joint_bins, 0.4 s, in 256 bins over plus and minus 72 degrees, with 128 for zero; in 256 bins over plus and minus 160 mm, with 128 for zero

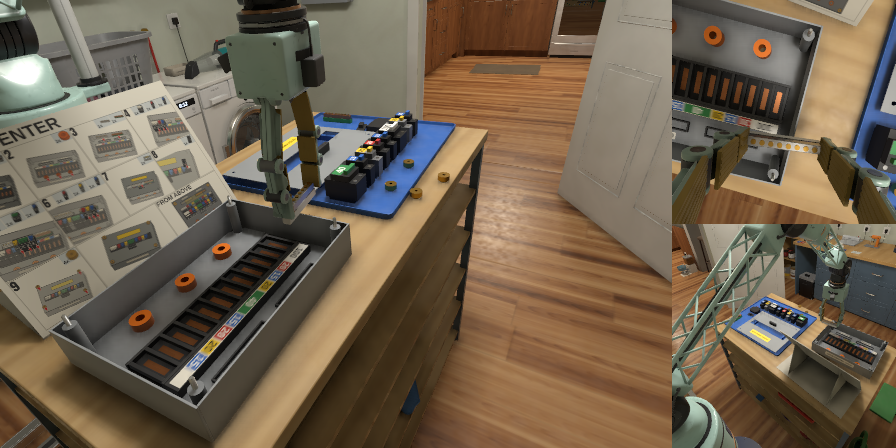R joints 3 51 81 0 49 -12, 939 -40 1009, -1 0 -100, -17 99 0, 95. Torso joints 220. Base. Camera 1305 -487 1312, -46 69 -55, 86 51 -9

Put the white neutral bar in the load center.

136 136 114 128 134 129 124 128 128 128 128
